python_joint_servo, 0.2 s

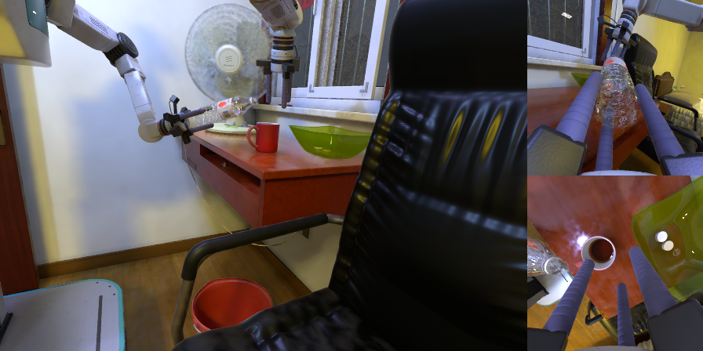R joints 85 26 97 74 59 91 -86, 747 -45 951, 17 23 -96, 93 27 23, 62. L joints 75 52 45 108 110 -85 23, 553 121 888, 68 -66 31, -73 -59 33, 59. Torso joints 742. Camera 266 -842 947, 46 85 -26, 88 -47 6
right.servo_j([1.476, 0.445, 1.688, 1.295, 1.025, 1.584, -1.503])
right.gripper.move(0.062)
left.servo_j([1.312, 0.907, 0.786, 1.887, 1.922, -1.490, 0.398])
left.gripper.move(0.059)
torso.move(0.742)

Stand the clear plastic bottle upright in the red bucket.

right.servo_j([1.477, 0.459, 1.699, 1.316, 1.097, 1.643, -1.540])
left.servo_j([1.139, 0.831, 0.877, 1.751, 1.919, -1.700, 0.417])
left.gripper.move(0.053)
